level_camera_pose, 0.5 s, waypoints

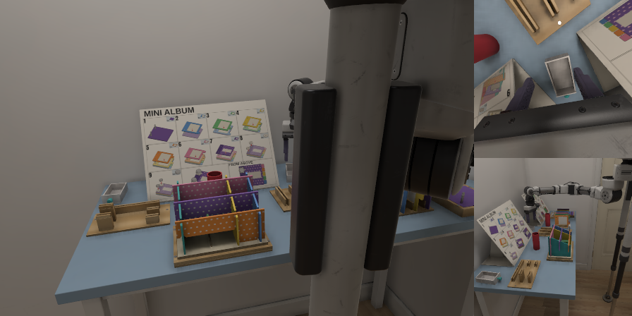R 190 357 953, -1 100 1, -99 -1 16, 72. Base. Camera 443, -2 34 94, 100 5 0
R548589488499600501401499516072 B500500500

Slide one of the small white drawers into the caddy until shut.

R545598501499600501401499512072
